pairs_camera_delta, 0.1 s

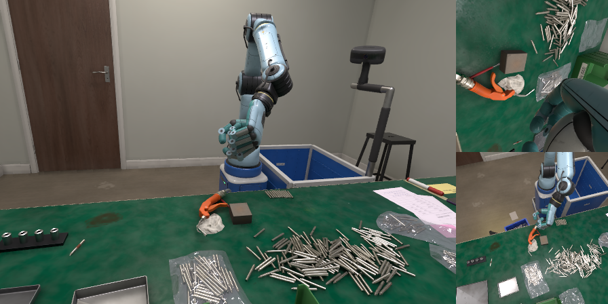R -22 -14 723, -91 40 6, 31 79 -53, 6, tips 21 38 128, 22 71 129, 7 52 88, -12 48 79, -26 47 71. Camera 1156, 6 -95 -32

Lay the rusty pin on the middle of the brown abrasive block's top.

position x=-45 y=+21 z=-16 rotation rx=-14.3 ry=+17.2 rz=-6.8 grip=-1 thumb thumb_x=+0 thumb_y=+2 thumb_z=+1 index index_x=-1 index_y=+1 index_z=+1 middle middle_x=+0 middle_y=+1 middle_z=+0 ring ring_x=+0 ring_y=+1 ring_z=+0 little little_x=+0 little_y=+0 little_z=+0
